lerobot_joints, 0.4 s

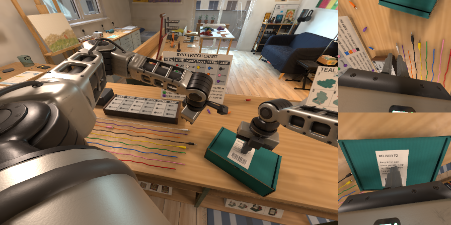R joints 91 0 -116 63 104 -67 46, 498 21 86, 0 0 -100, 25 -97 0, 0. L joints 91 54 -101 121 61 -84 -15, 442 237 163, 36 19 -91, -93 -5 -37, 14. Torso joints 467. Base. Head 43 42. Camera 100 57 527, 54 51 -67, 68 -73 0
{"right_j1.pos": 91.4, "right_j2.pos": -0.2, "right_j3.pos": -115.9, "right_j4.pos": 63.1, "right_j5.pos": 103.7, "right_j6.pos": -67.5, "right_j7.pos": 46.1, "right_grip.pos": 0, "left_j1.pos": 91.4, "left_j2.pos": 54.3, "left_j3.pos": -101.4, "left_j4.pos": 121.3, "left_j5.pos": 61.4, "left_j6.pos": -83.6, "left_j7.pos": -14.6, "left_grip.pos": 13, "t1.pos": 466.9, "forward.pos": 0.0, "left.pos": 0.0, "turn_left.pos": 0.0, "pan.pos": 43.1, "tilt.pos": 42.1}

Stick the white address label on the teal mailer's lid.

{"right_j1.pos": 94.3, "right_j2.pos": 2.5, "right_j3.pos": -114.8, "right_j4.pos": 72.3, "right_j5.pos": 102.2, "right_j6.pos": -68.1, "right_j7.pos": 45.0, "right_grip.pos": 0, "left_j1.pos": 91.4, "left_j2.pos": 54.2, "left_j3.pos": -101.3, "left_j4.pos": 121.2, "left_j5.pos": 61.5, "left_j6.pos": -83.7, "left_j7.pos": -14.6, "left_grip.pos": 13, "t1.pos": 466.6, "forward.pos": 0.0, "left.pos": 0.0, "turn_left.pos": 0.0, "pan.pos": 42.9, "tilt.pos": 42.1}
